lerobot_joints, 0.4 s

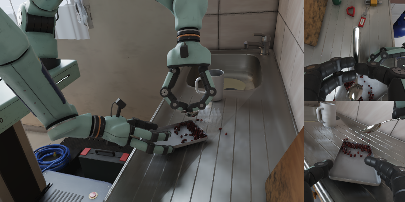R joints 8 59 4 126 133 67 -143, 651 -34 31, 71 55 -44, 65 -75 12, 85, tips 0 -59 176, 15 31 176, -15 66 177. L joints -31 62 -33 71 30 63 -25, 750 -58 135, 7 -48 -87, -99 -13 -1, 0, tips 0 12 159, 15 -7 160, -15 -7 159. Torso joints 542. Camera 865 -605 469, -32 82 -47, 94 31 -11
{"right_j1.pos": 7.7, "right_j2.pos": 59.2, "right_j3.pos": 3.9, "right_j4.pos": 126.2, "right_j5.pos": 132.8, "right_j6.pos": 67.1, "right_j7.pos": -143.4, "right_grip.pos": 56, "right_thumb_x.pos": 0.0, "right_thumb_y.pos": -59.4, "right_thumb_z.pos": 176.5, "right_index_x.pos": 15.2, "right_index_y.pos": 31.5, "right_index_z.pos": 175.9, "right_middle_x.pos": -15.2, "right_middle_y.pos": 65.6, "right_middle_z.pos": 177.4, "left_j1.pos": -31.0, "left_j2.pos": 61.7, "left_j3.pos": -33.0, "left_j4.pos": 70.8, "left_j5.pos": 29.6, "left_j6.pos": 62.8, "left_j7.pos": -24.6, "left_grip.pos": 0, "left_thumb_x.pos": 0.0, "left_thumb_y.pos": 12.5, "left_thumb_z.pos": 158.7, "left_index_x.pos": 15.2, "left_index_y.pos": -7.1, "left_index_z.pos": 160.1, "left_middle_x.pos": -15.2, "left_middle_y.pos": -6.7, "left_middle_z.pos": 159.5, "t1.pos": 541.6}

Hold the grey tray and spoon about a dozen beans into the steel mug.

{"right_j1.pos": 7.7, "right_j2.pos": 57.0, "right_j3.pos": 2.4, "right_j4.pos": 124.7, "right_j5.pos": 128.9, "right_j6.pos": 61.6, "right_j7.pos": -142.8, "right_grip.pos": 47, "right_thumb_x.pos": 0.0, "right_thumb_y.pos": -37.4, "right_thumb_z.pos": 175.5, "right_index_x.pos": 15.2, "right_index_y.pos": 32.2, "right_index_z.pos": 176.7, "right_middle_x.pos": -15.2, "right_middle_y.pos": 29.5, "right_middle_z.pos": 175.4, "left_j1.pos": -32.8, "left_j2.pos": 65.9, "left_j3.pos": -35.6, "left_j4.pos": 64.8, "left_j5.pos": 26.6, "left_j6.pos": 66.1, "left_j7.pos": -18.2, "left_grip.pos": 0, "left_thumb_x.pos": 0.0, "left_thumb_y.pos": 9.7, "left_thumb_z.pos": 157.1, "left_index_x.pos": 15.2, "left_index_y.pos": -5.3, "left_index_z.pos": 159.7, "left_middle_x.pos": -15.2, "left_middle_y.pos": -5.8, "left_middle_z.pos": 158.2, "t1.pos": 541.6}
